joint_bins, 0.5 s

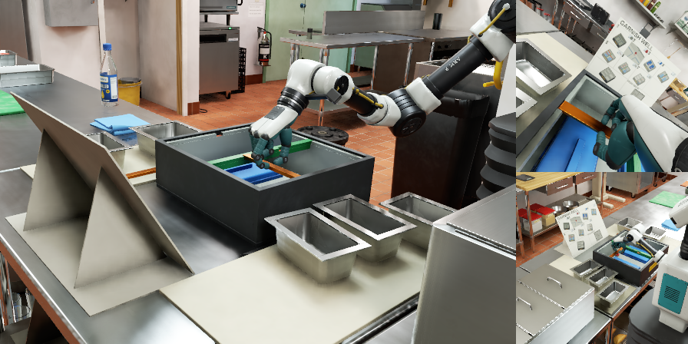R joints 20 33 95 33 -74 6, 541 -409 1007, 6 5 -100, 100 -3 6, 6, tips 17 32 106, 18 61 108, 6 45 63, -10 43 56, -22 42 51. Torso joints 447. Base. Camera 1256 366 1395, -62 -70 -35, -76 65 4

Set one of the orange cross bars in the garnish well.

132 125 123 127 122 123 0 128 128 128 128 128 128 128 128 128 128 128 128 128 128 128 128 128 128 128
